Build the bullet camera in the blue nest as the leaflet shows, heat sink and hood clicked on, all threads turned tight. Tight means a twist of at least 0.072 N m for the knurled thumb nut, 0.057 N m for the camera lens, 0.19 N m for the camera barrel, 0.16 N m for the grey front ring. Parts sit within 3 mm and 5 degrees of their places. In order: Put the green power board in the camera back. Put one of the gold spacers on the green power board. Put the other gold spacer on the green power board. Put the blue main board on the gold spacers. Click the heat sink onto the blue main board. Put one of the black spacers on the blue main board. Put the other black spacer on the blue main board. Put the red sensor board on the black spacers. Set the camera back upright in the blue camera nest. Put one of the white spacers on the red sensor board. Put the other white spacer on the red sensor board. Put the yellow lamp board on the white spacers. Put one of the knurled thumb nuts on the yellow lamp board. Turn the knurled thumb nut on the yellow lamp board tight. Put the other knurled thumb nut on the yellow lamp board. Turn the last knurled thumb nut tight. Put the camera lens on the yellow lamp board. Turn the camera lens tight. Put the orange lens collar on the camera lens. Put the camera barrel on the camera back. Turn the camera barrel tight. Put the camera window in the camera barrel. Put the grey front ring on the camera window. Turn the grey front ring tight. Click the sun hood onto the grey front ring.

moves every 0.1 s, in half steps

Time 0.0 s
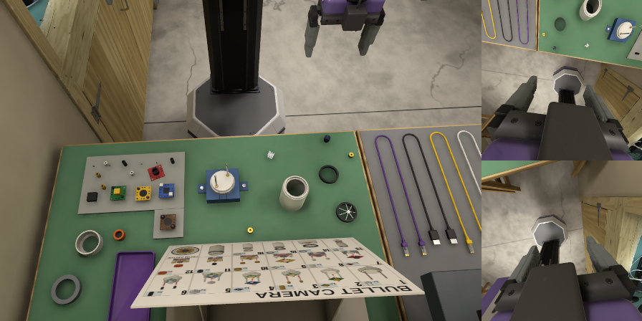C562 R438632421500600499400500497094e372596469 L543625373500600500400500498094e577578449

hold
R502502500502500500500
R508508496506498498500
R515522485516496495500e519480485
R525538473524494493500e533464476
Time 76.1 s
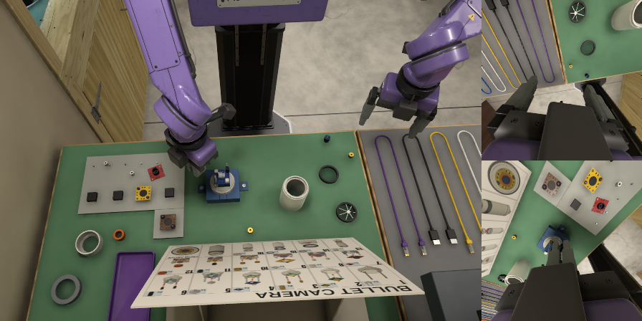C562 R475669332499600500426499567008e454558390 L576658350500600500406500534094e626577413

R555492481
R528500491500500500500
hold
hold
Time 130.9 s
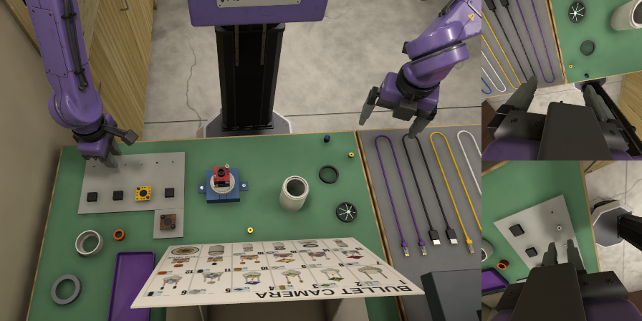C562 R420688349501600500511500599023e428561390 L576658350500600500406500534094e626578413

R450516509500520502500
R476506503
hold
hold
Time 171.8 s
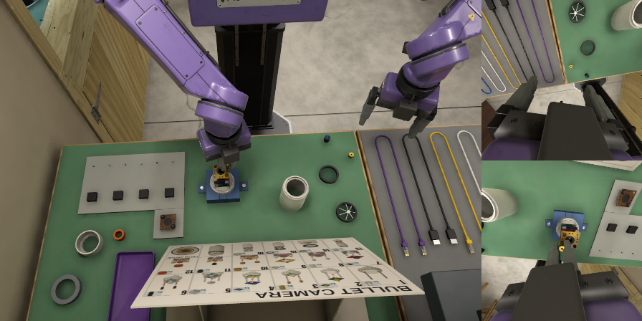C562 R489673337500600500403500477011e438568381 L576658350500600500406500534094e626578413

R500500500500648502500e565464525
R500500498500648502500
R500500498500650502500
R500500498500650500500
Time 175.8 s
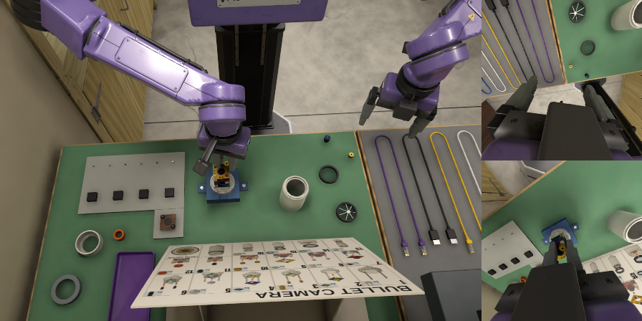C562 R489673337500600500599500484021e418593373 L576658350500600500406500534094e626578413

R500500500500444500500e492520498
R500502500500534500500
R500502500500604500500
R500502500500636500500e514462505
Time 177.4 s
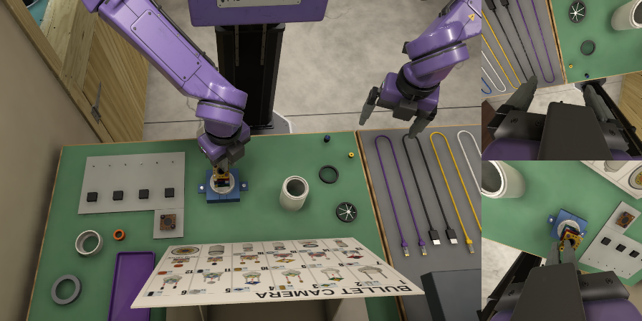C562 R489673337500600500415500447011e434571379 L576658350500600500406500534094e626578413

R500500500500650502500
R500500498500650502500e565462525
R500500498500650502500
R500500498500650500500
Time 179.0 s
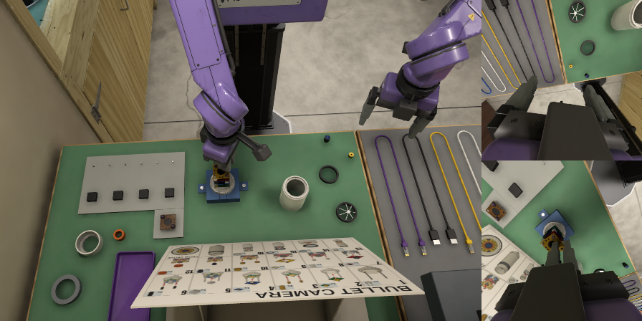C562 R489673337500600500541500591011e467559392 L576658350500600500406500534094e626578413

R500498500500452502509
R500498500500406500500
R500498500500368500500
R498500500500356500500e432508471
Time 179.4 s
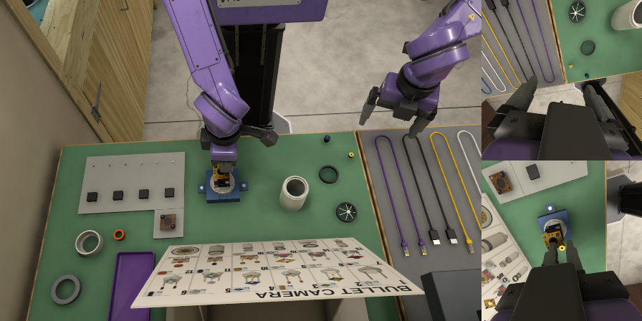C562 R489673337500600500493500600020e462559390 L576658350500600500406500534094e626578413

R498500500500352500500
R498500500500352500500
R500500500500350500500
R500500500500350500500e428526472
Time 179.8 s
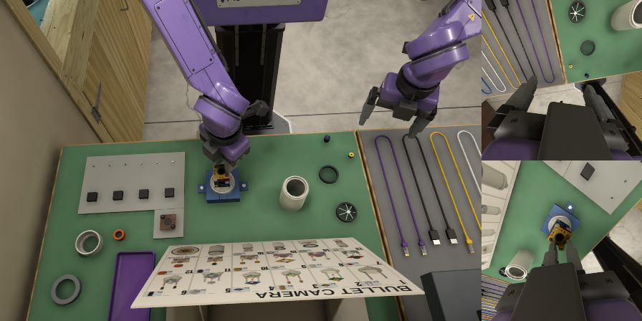C562 R489673337500600500422500562020e451561386 L576658350500600500406500534094e626578413

R500500500500350500500
R500500498500352498500
R500500498500352498500e431540474
R500500500500352500500
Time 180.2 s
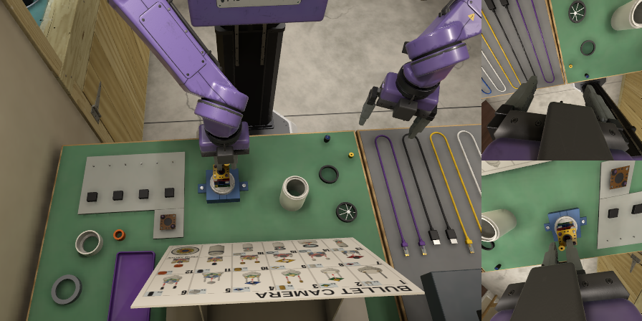C562 R489673337500600500400500494020e440567381 L576658350500600500406500534094e626578413

R500500500500352500500e439546477
R500500500500352500500
R500500500500350500500e445552479
R498500500500350500500
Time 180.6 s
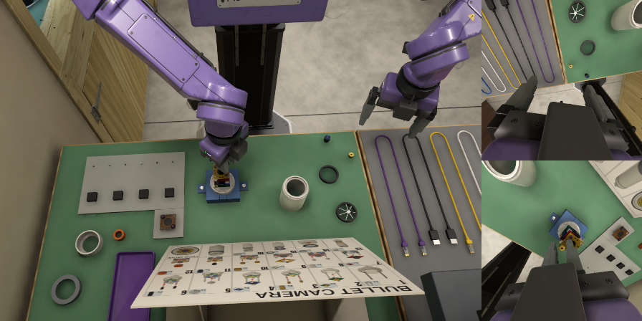C562 R489673337500600500446500416020e431574378 L576658350500600500406500534094e626578413

R498500500500350500500
R500500500500352500500e459552486
R500500500500352500500
R500500500500352498500
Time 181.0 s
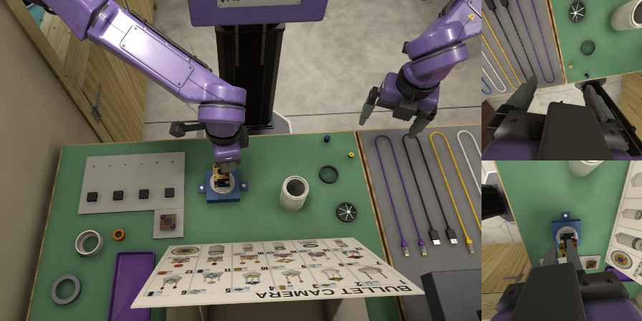C562 R489673337500600500526500403020e424582375 L576658350500600500406500534094e626578413

R500500500500350498500e469552490
R500500500500350498500
R500500502500350500500
R500500500500350500500e480546493
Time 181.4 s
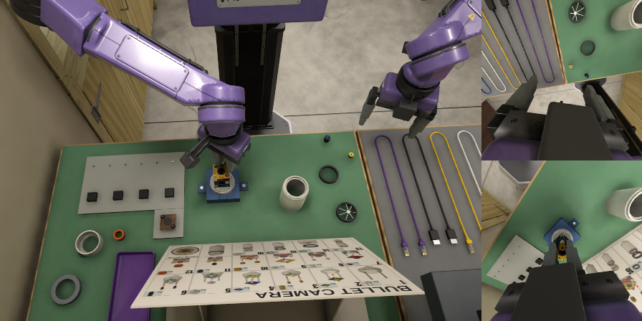C562 R489673337500600500584500445020e419590374 L576658350500600500406500534094e626578413

R500500500500350500500
R500500500500366498480
R500500500500446498500e492520498
R500500500500536500500
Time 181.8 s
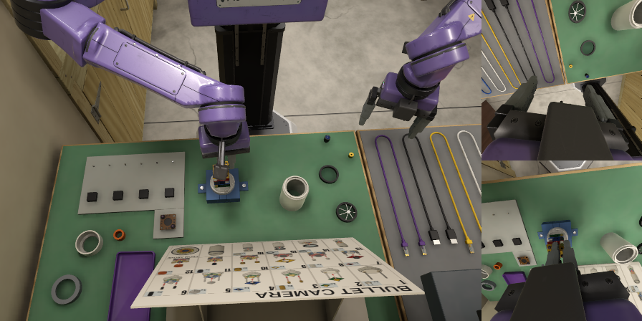C562 R489673337500600500599500512010e417596373 L576658350500600500406500534094e626578413

R500502500500610500500
R500502500500642500500e516460505
R500502500500652500500
R498502500500654502500e522456507
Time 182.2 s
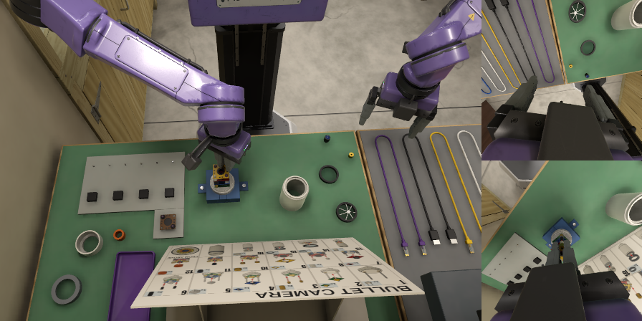C562 R489673337501600500581499441010e419591374 L576658350500600500406500534094e626578413

R498502500500656502500
R498502500500656502500e530452508
R500502500500656502500
R500502500500656502500e539452510
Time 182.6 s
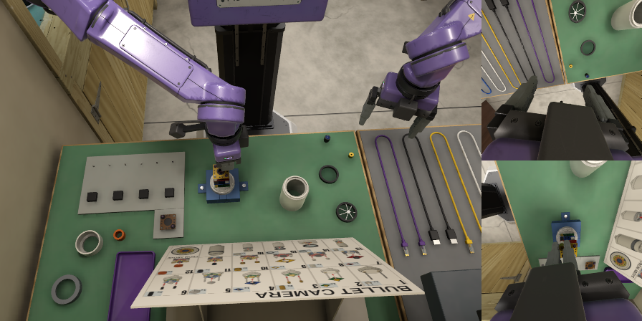C562 R489673337500600500507500400010e423583375 L576658350500600500406500534094e626578413

R500502500500656500500
R498500500500654500500
R498500500500654500500e549450517
R500500500500654502500
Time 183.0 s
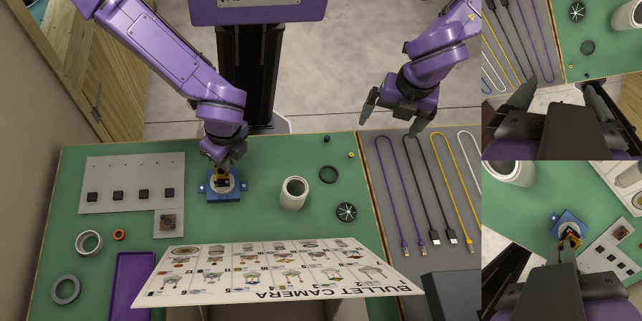C562 R489673337500600500437500423010e430574378 L576658350500600500406500534094e626578413

R500500500500656502500
R500500498500656500500e561456523
R498500498500656500500
R498500498500654500500
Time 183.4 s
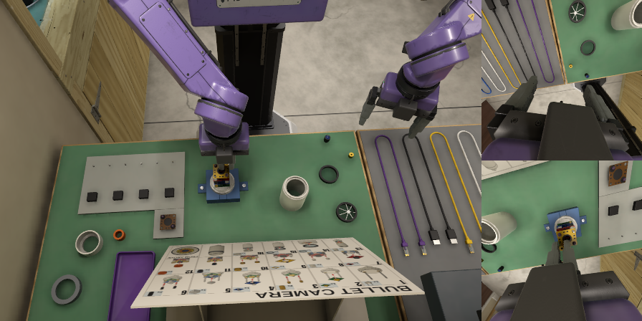C562 R489673337500600500400500499010e440567381 L576658350500600500406500534094e626578413

R498500498500654502500e569466526
R500500498500652502500
R500500498500638502500
R498500500500620500500
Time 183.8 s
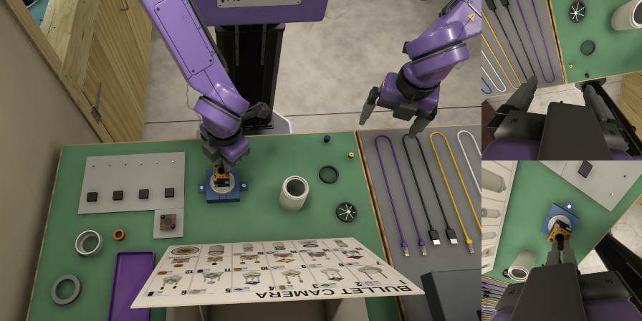C562 R490673337500600501439500579010e451562385 L576658350500600500406500534094e626578413

R498500500498606500500e549486519
R498500500498596502500
R498500500500570502500
hold
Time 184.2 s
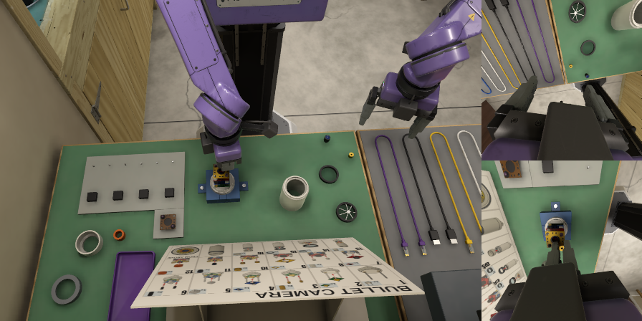C562 R489673337500600500483500599010e459560389 L576658350500600500406500534094e626577413

hold
hold
hold
hold
R498500500500500500510 L496520502500478500460
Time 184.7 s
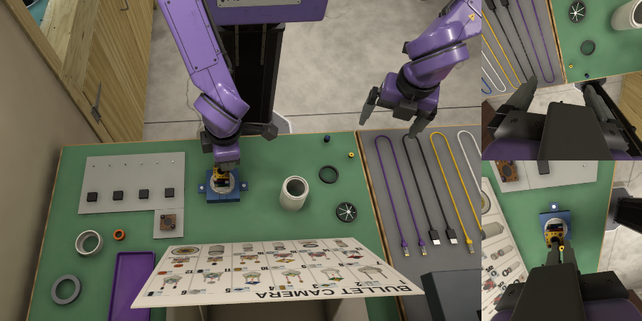C562 R489673337500600500487500599010e459560389 L576658350500600500406500534094e626577413

R498498500500500500540 L490542505500452500460
R492484500 L484572509500416500460e477490473
R484472499 L478592509500392500472e466486460
R462470502500496500500 L477606511500374500500e455486450
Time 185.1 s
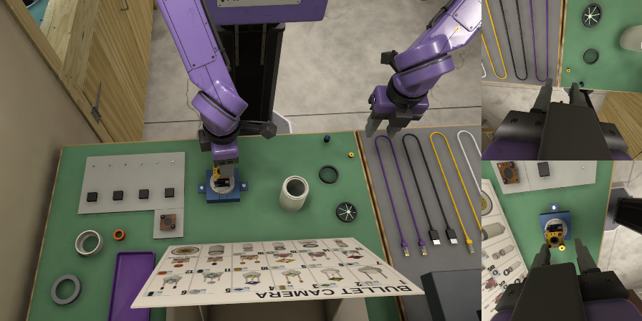C562 R488671337500600500487500599050e458559390 L574667351500600500400500498025e623576409

R436478507500492500500 L477610511500368500500e443484441
R400490511500486500500 L477606513498370500500e437488437
R373498515500482500500 L477600511498378500500e433492437
R353504516500480500500 L480582509498400500500
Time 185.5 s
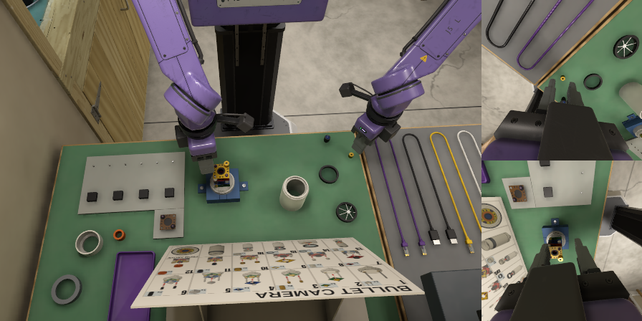C562 R475668338500600500481500598050e449555393 L570684353501600500426501432026e613574399

R347508518500480500500 L484562507498424502500
R345506518500480500500e397498525 L492536504498454502500
R345506518500480502500e397502527 L496518504
R351506518500480502500e401508531 L500506502500492500500
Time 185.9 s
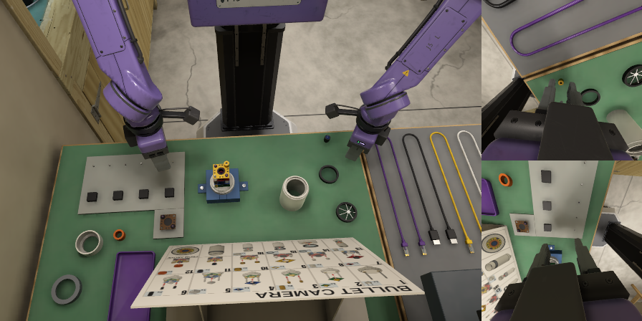C562 R450669341501600500470501595050e432554397 L569692354500600500453500412026e607574393

R359506517500482502500e411512531
R383506514500484502500
R410504511500488502500
R446502505
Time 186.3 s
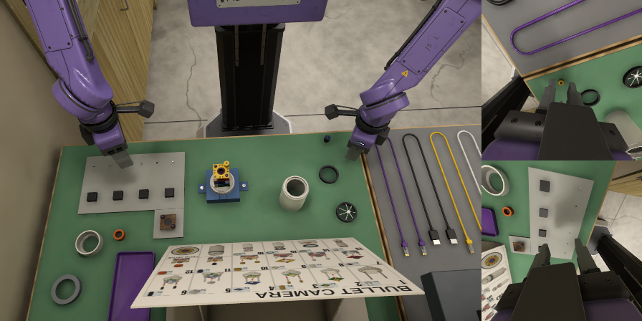C562 R432670343501600500461501592050e419556401 L568693354500600500454500411026e606574393

R474500501
hold
hold
hold
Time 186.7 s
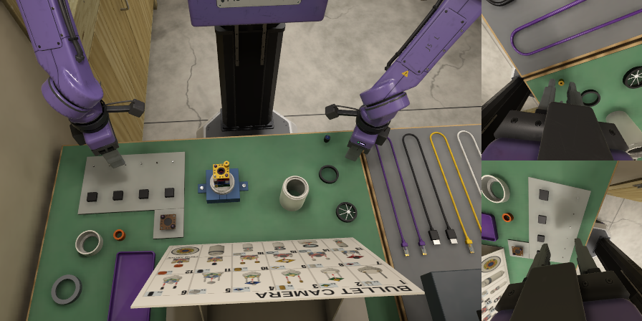C562 R427671343500600500459500591050e417556402 L569693354500600500454500411026e606574393

L498512502
L498522502
L500526502
L500520500
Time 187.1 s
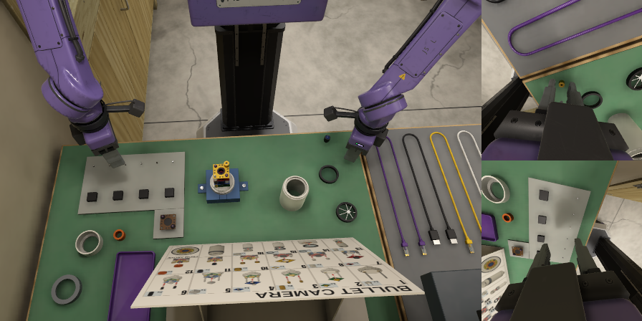C562 R427671343500600500460500591050e418556402 L568695354500600500454500411026e605575392

hold
hold
hold
hold
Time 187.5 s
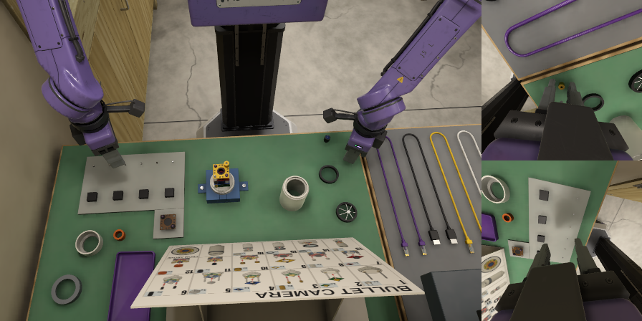C562 R427671343500600500460500591050e418556402 L568697354500600500454500411026e605575391

L500500500500500500483
hold
hold
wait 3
L500492500e510500507
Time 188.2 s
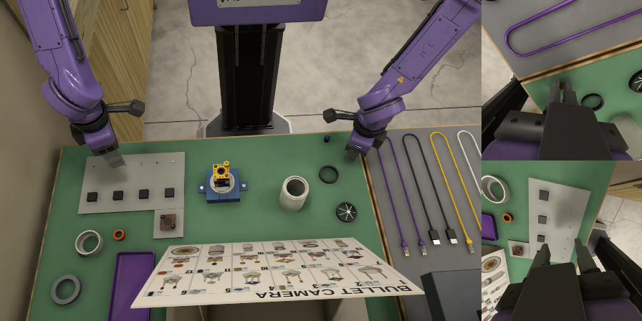C562 R427671343500600500460500591050e418556402 L568697354500600500454500411011e605575391

L500480500
L492464496
L478454493
L445452485500502500500
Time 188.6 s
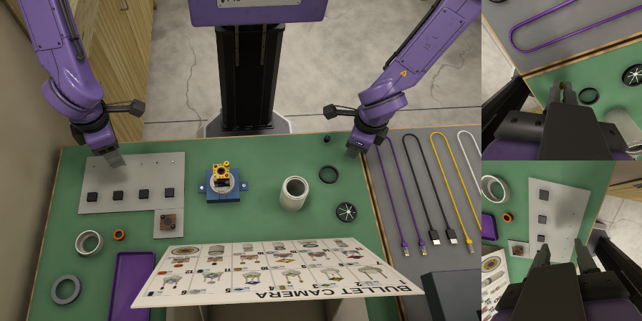C562 R427671343500600500460500591050e418556402 L567691354500600500454500411011e606574393

L413454477e453484482
L382456468500504500500e432490467
L362456461e418494460
L350454460500504500500e406498461
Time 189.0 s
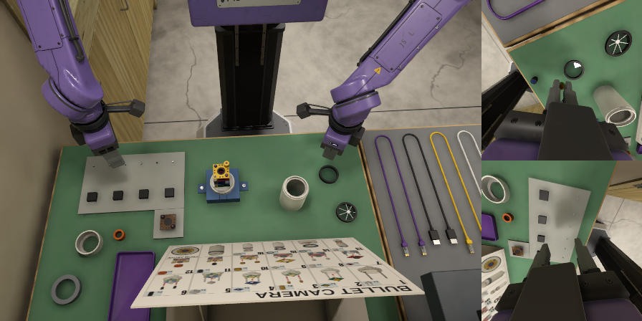C562 R427671343500600500460500591050e418556402 L551685349501600500453500412011e596571389

L346452458500504502500e402502463
L346452460500504502500e400508467
L346452458500504502500e398514471
L346454460500504502500e394520473
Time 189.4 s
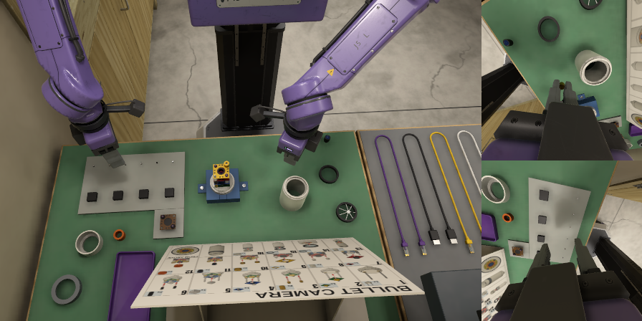C562 R427671343500600500460500591050e418556402 L527677342501600500451501413011e580572383

L346454458500504500500e393528478
L346454458500504500500e389534482
L348456458500504500500e389546486
L358464461498504502500
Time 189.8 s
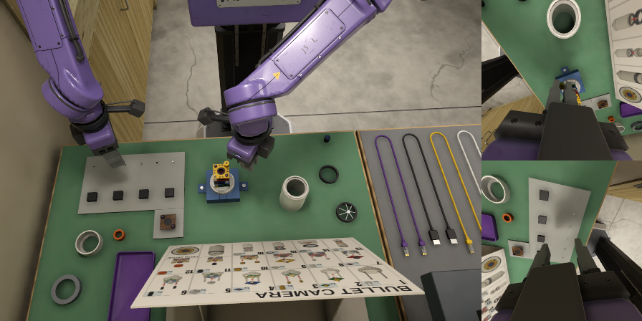C562 R427671343500600500460500591050e418556402 L499669334501600501449501414011e562577380

L374478467498504502500
L405496475
L437508483
L469510490
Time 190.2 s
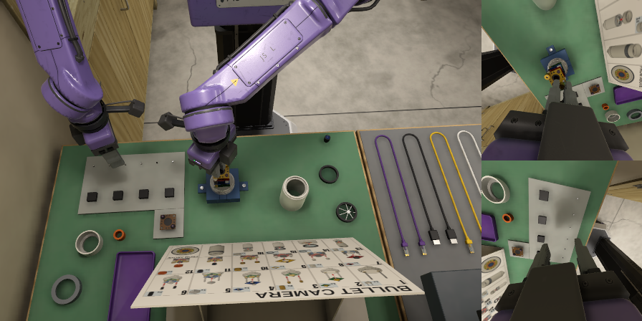C562 R427671343500600500460500591050e418556402 L483668331501600501447501415011e547586379

hold
L498502496
hold
hold
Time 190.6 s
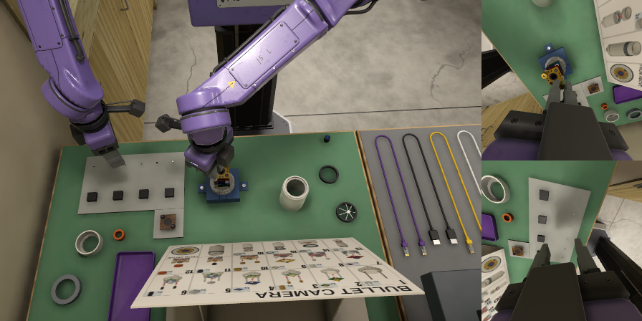C562 R427671343500600500460500591050e418556402 L483668330500600500447500415011e545587379

hold
L502506500500502500500
L502510500
L502514500
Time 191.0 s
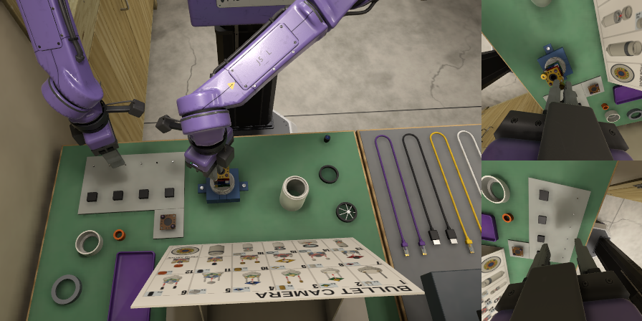C562 R427671343500600500460500591050e418556402 L483669330500600500447500415011e545588379

L500514500
L500514500
L500514500
L500512500
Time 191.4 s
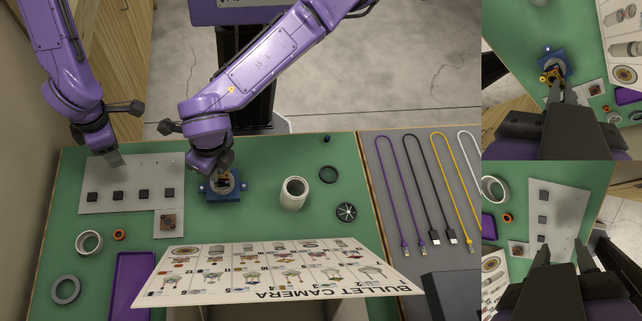C562 R427671343500600500460500591050e418556402 L483671330500600500447500415011e545589379

L500510500
hold
hold
hold
L500502500500548500500e512512491
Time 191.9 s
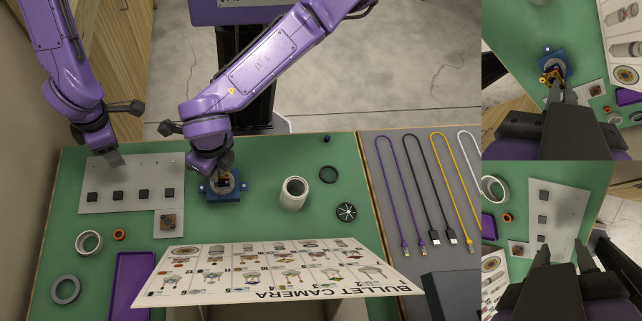C562 R427671343500600500460500591050e418556402 L483672330500600500447500415011e545589379

L500502500500596500500
L502502500500634500500
L502502502500650500500e527530481
L502502500500654500500
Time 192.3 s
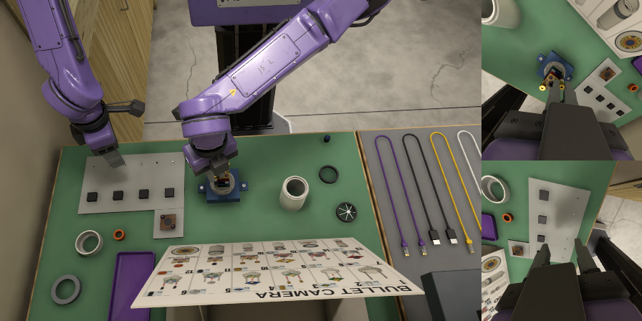C562 R427671343500600500460500591050e418556402 L483672330500600500408500460011e548592377

L502502500502656500500
L502502500502656500500e523538485
L502502500502656500500
L500502498500654502500
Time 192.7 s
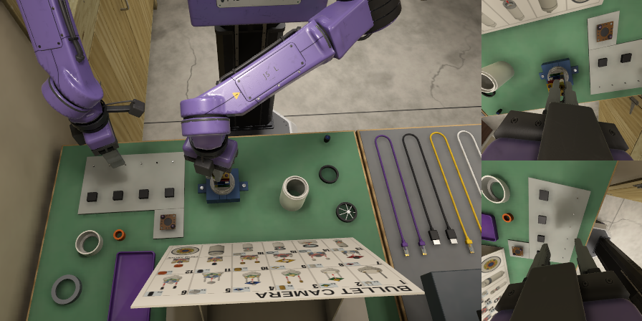C562 R427671343500600500460500591050e418556402 L483673330500600500406500534011e551598374

L500502498500654502500e517536489
L500502498500656500500
L500502500500656500500e514540491
L500502498500656500500
